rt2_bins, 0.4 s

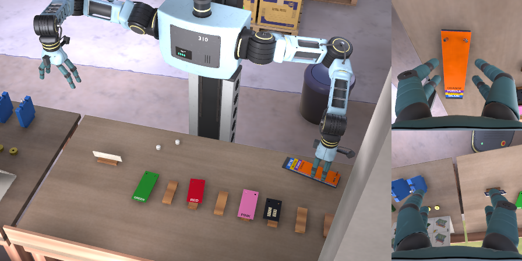R 388 -413 265, 0 0 -100, 0 100 0, 112, tips 19 -66 131, 19 66 131, -19 66 131, -19 -66 131. L 241 549 49, 0 0 -100, 100 -7 0, 64, tips 19 40 131, 19 -40 131, -19 -40 131, -19 40 132. Base. Camera 1420 551 1352, -64 -27 -72, -39 92 0

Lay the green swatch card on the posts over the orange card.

0 128 128 128 128 128 128 0 128 128 128 128 128 128 128 128 128 128 128 128 157 74 137 127 129 170 108 128 128 128 128 128 128 128 128 128 128 128 128 128 128 128
